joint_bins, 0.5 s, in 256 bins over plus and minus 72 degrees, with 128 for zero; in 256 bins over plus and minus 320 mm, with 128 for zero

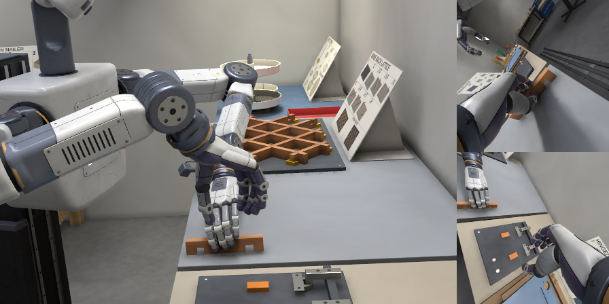R joints 100 70 -81 108 -71 70 164, 501 -261 224, 0 0 -100, 57 82 0, 50, tips 15 14 125, 21 79 126, 4 79 125, -12 80 122, -27 82 109. L joints 83 54 -110 133 51 -22 6, 380 38 18, 24 -25 -94, -4 96 -27, 8, tips 22 -58 115, 24 -82 126, 2 -78 126, -13 -83 122, -28 -85 109. Torso joints 651. Base. Camera 806 -1104 598, -32 90 -30, 95 31 -6

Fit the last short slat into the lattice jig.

128 128 128 128 128 128 128 134 128 128 128 128 128 128 128 128 128 128 128 128 128 128 128 143 131 128 132 144 126 125 0 128 128 128 128 128 128 128 128 128 128 128 128 128 128 128 128 128 128 128
